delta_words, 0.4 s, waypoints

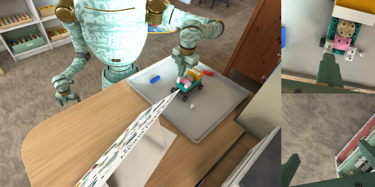R -450 881 694, 0 100 0, 100 0 -2, 110. L 196 524 602, 0 100 -1, 65 -1 -76, 0. Base. Camera 1440, 1 74 67, 100 -1 0

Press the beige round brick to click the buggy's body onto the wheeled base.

R right 0 L right 1 up 19 B500500500
